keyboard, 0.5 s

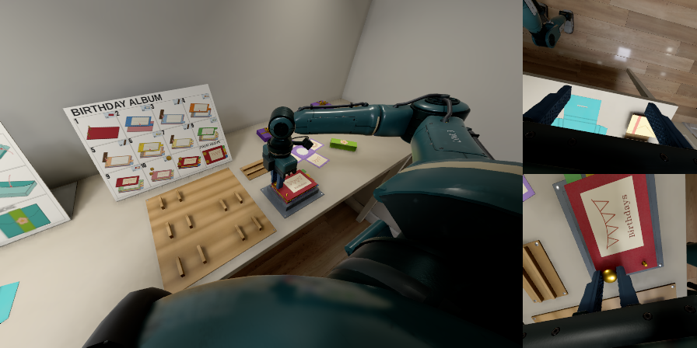R 51 413 390, 0 100 -1, 50 -1 -87, 21. L -553 233 -277, 0 100 0, -84 0 -54, 110. Base. Head -33 44. Camera 469, 0 70 72, 100 0 0

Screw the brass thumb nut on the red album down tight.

R> s1 e60 x8
